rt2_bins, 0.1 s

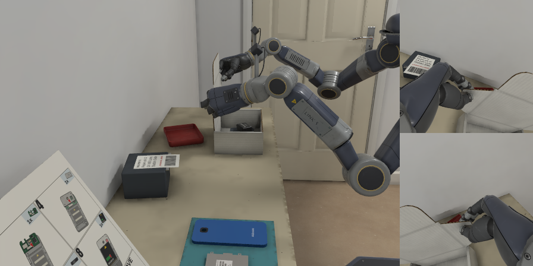R 674 -219 1033, 36 79 -50, 91 -42 0, 0, tips 15 37 124, 24 51 125, 7 54 125, -10 40 65, -21 39 59. L 672 90 1033, 37 -78 -50, -90 -43 0, 0, tips 15 -37 124, 23 -51 126, 6 -54 124, -10 -40 64, -21 -39 58. Base. Camera 558 1099 1343, 14 -92 -37, -99 -14 -4

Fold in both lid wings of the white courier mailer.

0 127 128 128 128 128 128 255 128 128 128 128 128 128 128 128 128 128 128 127 128 129 127 128 127 128 128 128 129 255 128 128 128 128 128 128 128 128 128 128 128 127 129 127 127 128 128 128
